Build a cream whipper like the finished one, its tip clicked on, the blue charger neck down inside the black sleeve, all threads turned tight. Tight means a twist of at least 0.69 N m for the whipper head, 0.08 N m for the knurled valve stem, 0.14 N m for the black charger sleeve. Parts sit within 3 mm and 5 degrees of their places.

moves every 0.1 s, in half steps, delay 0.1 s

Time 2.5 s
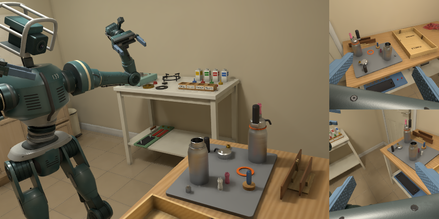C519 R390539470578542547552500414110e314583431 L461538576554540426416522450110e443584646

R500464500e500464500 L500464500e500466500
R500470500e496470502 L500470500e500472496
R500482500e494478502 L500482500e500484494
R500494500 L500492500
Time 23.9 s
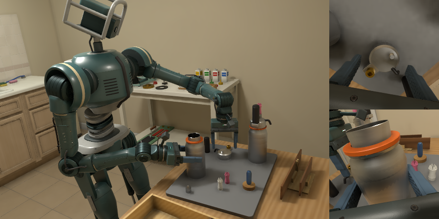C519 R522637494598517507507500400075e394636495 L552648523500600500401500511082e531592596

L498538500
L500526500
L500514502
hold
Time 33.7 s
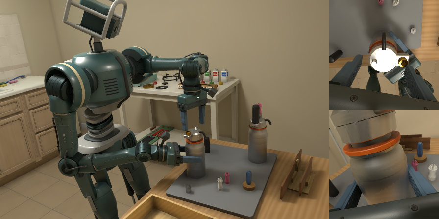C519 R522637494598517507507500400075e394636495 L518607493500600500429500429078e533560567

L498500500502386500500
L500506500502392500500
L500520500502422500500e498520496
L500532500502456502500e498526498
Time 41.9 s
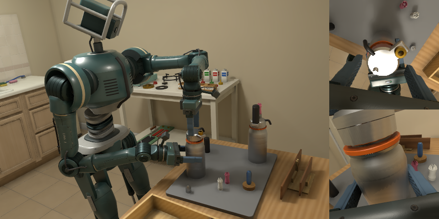C519 R522637494598517507507500400075e394637496 L518612493500600500468500405078e533556567

L500520500
L500510500
hold
hold
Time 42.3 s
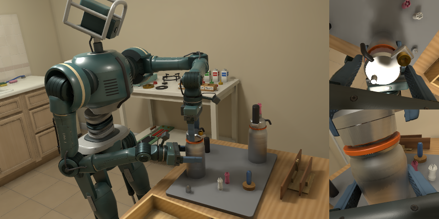C519 R522637494598517507507500400075e394637496 L518617493500600500469500405078e533559567

hold
L498500502500500500460
L498500502500500500460
L500500500500500500460
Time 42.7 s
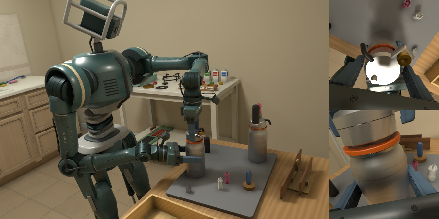C519 R522637494598517507507500400075e394637496 L518617493500600500469500405068e533559567

L500500498498500500460
L500500498498500500490
L500500498498500500490
L500500498498526500490
L500500498498574500500
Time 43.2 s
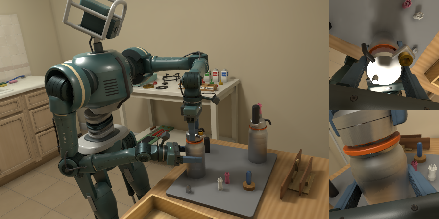C519 R522637493598517507507500400075e394637496 L518617493500600500466500406061e533559567

L500500498496608498500
L500500498496618498500
L500500498496620500500
L500500498496620500500
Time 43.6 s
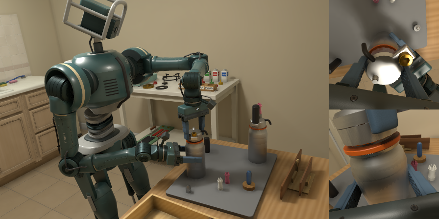C519 R522637493598517506506500400075e394637496 L518617493500600501410501457061e533559567

L500500498496618500500
L500500498494618500500
L500500498494618500500
L500500498496618498500
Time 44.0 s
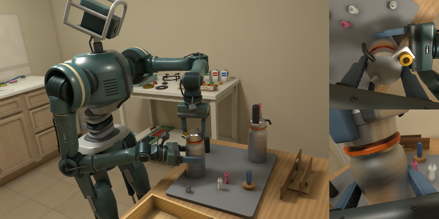C519 R522637493598517506506500400075e394637496 L518617493500600501410499543061e533560567

L500500498496620498500
L500500498496620498500e500496500
L500500498494620498500
L500500496494620500500
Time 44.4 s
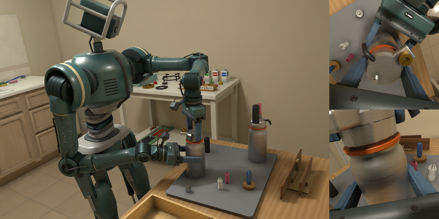C519 R522637493598517506506500400075e394636496 L518617493500600501478499598061e533560567

L500500496494618500500
L500500496494618500500
L500500496494606500500
L500500496494584502500
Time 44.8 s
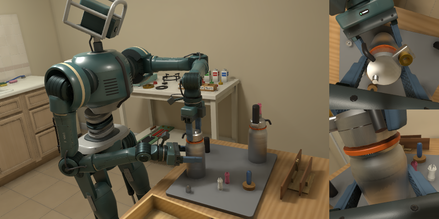C519 R522637493598517506506499400075e394636496 L518617494501600502553498585061e533560566

L498500496494566502500
L498500496494550502500
L498500498496540502500
L498500498496534504500
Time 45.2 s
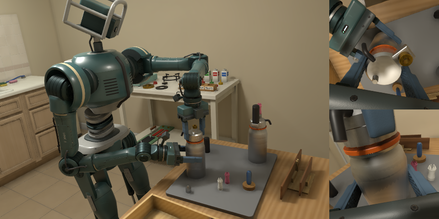C519 R522637493598518506506500400075e394636496 L518618493502600501590498543061e533560566

L498500498496528504500
L498500498496522502500
L498500498498514502500
L498500498
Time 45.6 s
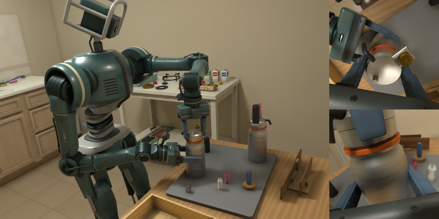C519 R522637493598518506506500400075e394636496 L518618493502600500597498525061e533560567

L498500498498502504500
hold
hold
L498500498498510502500
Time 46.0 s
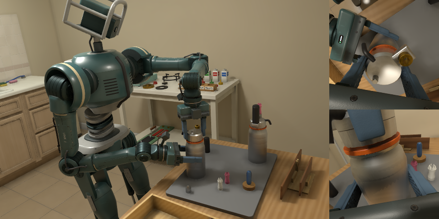C519 R522637493598518506506500400075e394636496 L518618493501600501597499523061e533560567

L498500498498520502500
L498500498498524502500
L498500498498526504500
L498500498498524504500
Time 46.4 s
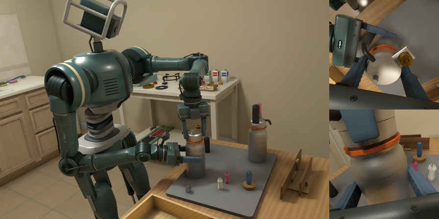C519 R522637493598518506506500400075e394636496 L518618493501600501600498509061e533560567

L498500498498522502500
L498500498498514502500
hold
hold
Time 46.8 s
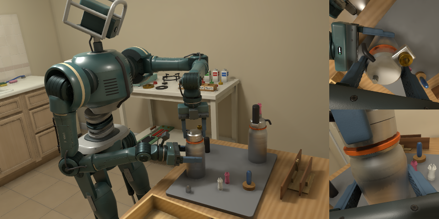C519 R522637493598518506506500400075e394636496 L518618493501600501600499496061e533560567

L498500498498500502517
hold
hold
L500500502500500502500
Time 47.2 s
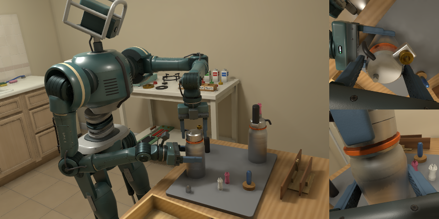C519 R522637494598517507507500400075e394636496 L518618493501600500600499496075e533560567

L500498502e502490502
L500482500e500486500
L500464500e500484500
L500458500500490500500e500480502
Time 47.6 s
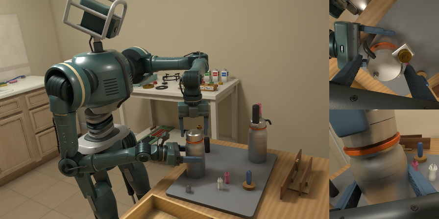C519 R522637494598517507507500400075e394636495 L518615493500600500600500496078e533558567

L500460500500472500500e500476504
L500474502502438502500
L500486500502406502500
L500494500502392500500
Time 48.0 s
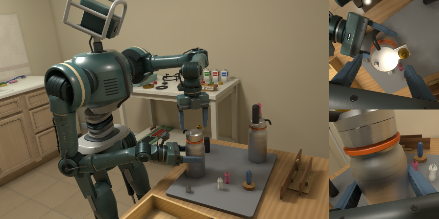C519 R522637494598517507507500400075e394636495 L518608493500600500595500530078e533554567

L498498500502390500500
L498500500502390502500
L500500500502390502500
L500500500502390502500
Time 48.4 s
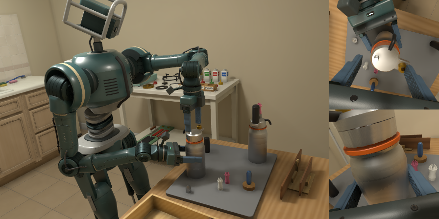C519 R522637494598517507507500400075e394636495 L518607493500600500542500591078e533553567

L500500500502390500500
L500500500502388500500
L498500500502390502500
L500500500502390502500
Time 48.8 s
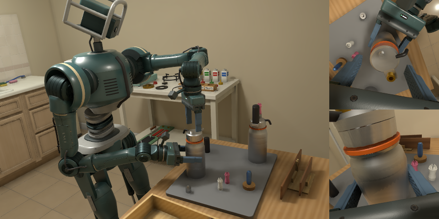C519 R522637494598517507507500400075e394636495 L518607493500600500461500592078e533553567

L500500500502388500500
L500500500502388500500
L500506500502396502500
L500520500500424502500
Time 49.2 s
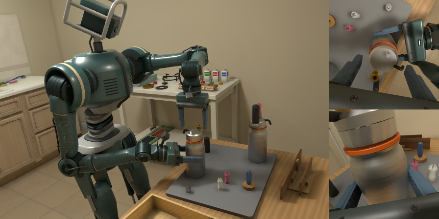C519 R522637494598517507507500400075e394636495 L518608493500600500405500533078e533552567

L500532500500458500500
L500536500500482500500
L498534500
L500526500
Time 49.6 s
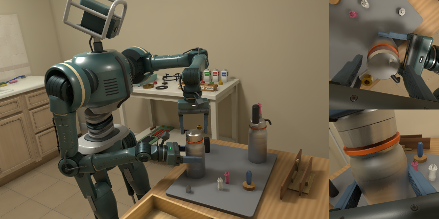C519 R522637494598517507507500400075e394636495 L518614493500600500400500504078e533554567

L500516500
hold
hold
L500500500
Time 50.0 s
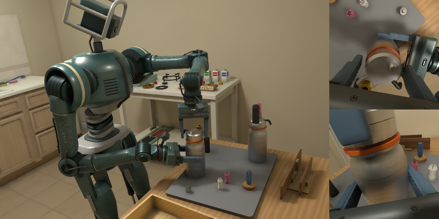C519 R522637494598517507507500400075e394636495 L518617493500600500400500504078e533556567

hold
L500500500500500500460
L500500500500500500460
L500500500500500500460
L500500500500500500460
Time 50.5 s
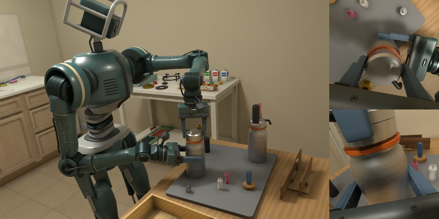C519 R522637494598517507507500400075e394636495 L518617493500600500400500504062e533556567

L500500500500500500490
L500500500500500500490
L500500500500502500490
L500500500500510498500
L500500500500520498500
L500500500500524500500
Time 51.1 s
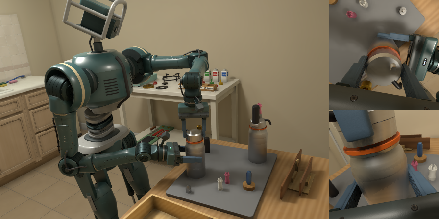C519 R522637494598517506507500400075e394636496 L518617493500600500400500507061e533556567

L500500500500524500500
L500500500500524498500
L500500500500524498500
L500500500500516498500
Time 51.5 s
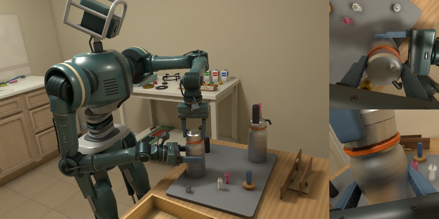C519 R522637494598517506506500400075e394636496 L518617493500600500403500523061e533557567

hold
hold
L500500500500510498500e500494502
L500500500500520498500
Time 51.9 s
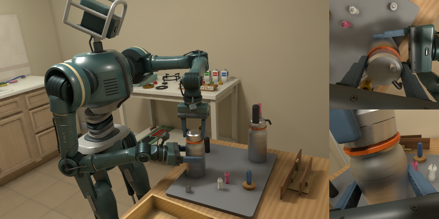C519 R522637494598517506507500400075e394636496 L518618493500600500405500532061e533557567

R500498500500498502500 L500500500500524498500
L502498500498526498500
L502498500498526498500
L500500500500522498500
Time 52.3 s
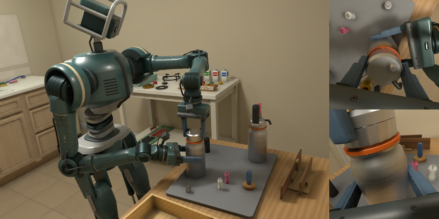C519 R522637493598517507507500400075e394636495 L518617493499600500412500547061e533556567

L500500500500514498500
hold
hold
L500498500498510498500
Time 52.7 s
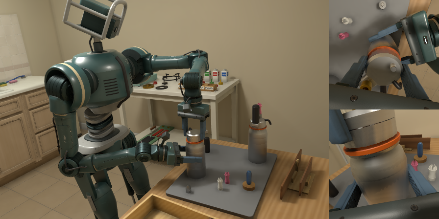C519 R522637493598517507507500400075e394636495 L518618493499600500417499556061e533556567

L500498500498520498500
L500500500498526498500
L500500500498526498500
L502500500498524498500
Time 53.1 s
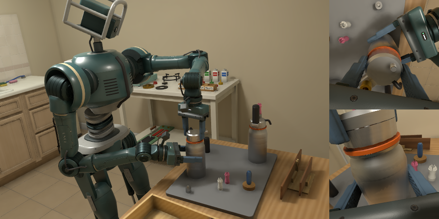C519 R522637493598517507507500400075e394636495 L518617493499600500425499566061e533557567

L502500500498522498500
L502498500498514498500
hold
hold
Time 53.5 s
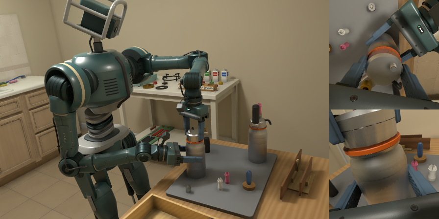C519 R522637494598518507507500400075e394636495 L518618493499600500436499577061e533557567

L500500498498510498500
L500500498498522498500
L500500498498526498500
L500498500498524498500
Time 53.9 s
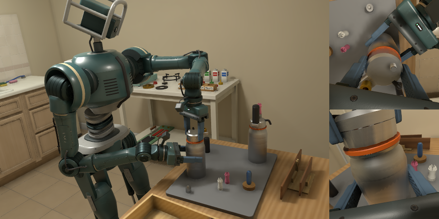C519 R522637493598518507507500400075e394636495 L518618493499600501442499582061e533557567

L500498500498524498500
L502500500496524498500
R498500502 L502500498496514498500
hold
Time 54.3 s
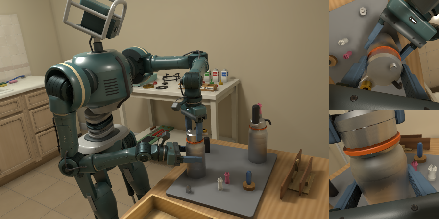C519 R522637493598518507507499400075e394636495 L518618493499600501458499591061e533557567

hold
L502498498496524498500
L502498498496546498500
L502498498496554498500
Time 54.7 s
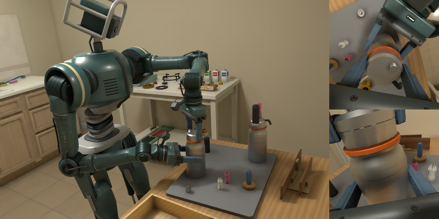C519 R522637493598518507507500400075e394636495 L518618493499600501466499594061e533557567

L502500498496554498500e500492500
L502500498494554498500
L502500496494554498500
L502500496494554498500
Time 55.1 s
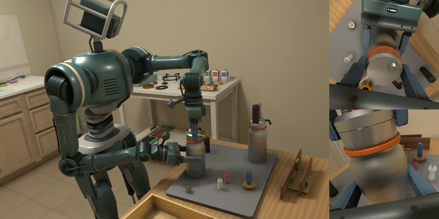C519 R522637493598518507507500400075e394636496 L518618494499600502506498600061e533556566

L500500496494556498500
L500500496494556500500
L500500496494554500500
L500500496494554500500
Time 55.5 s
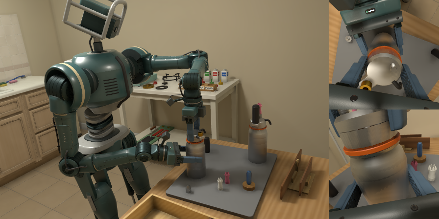C519 R522637493598518507507500400075e394636495 L518618494501600502546498589061e533557566

L500500496494556502500
L500500496494554502500
L500500496494554502500
L498500496496554502500
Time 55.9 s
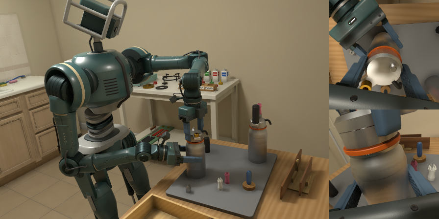C519 R522637493598518507507500400075e394636496 L518618494501600502578498563061e533557566

L498500496496556502500
L498500496496556502500
L498500496496556502500
L498500496496558502500
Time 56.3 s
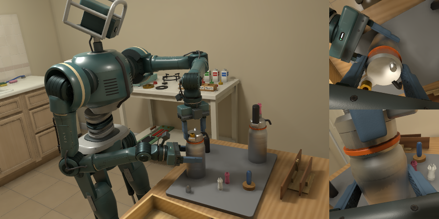C519 R522637493598518506506501400075e394636496 L518618493501600501596498528061e533557567

R500498500500498500500 L500500500500484500500
hold
hold
hold
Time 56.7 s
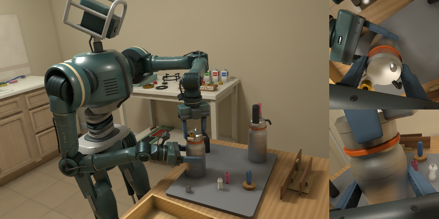C519 R522637493598518507507502400075e394636495 L518618493502600501597498524061e533558567

hold
L498500502502508500500
L498500500502520500500
L498500502500528500500
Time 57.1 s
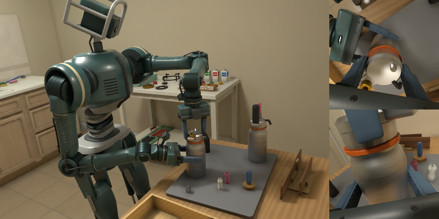C519 R522637493598518506506501400075e394636496 L518618493502600500597498523061e533558567

L498500504502532500500
R500498500500500500500 L500500500500496500500
hold
R500498500500500500500 L500500500500496500500
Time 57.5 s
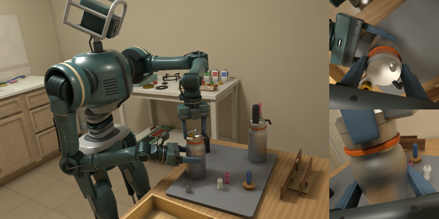C519 R522637491598518503503498400075e394636498 L518618493501600499599499515061e533558567

hold
R500498500
R500498500500500500500 L500500500500496500500
R500498502500494500500 L500500500500490500500
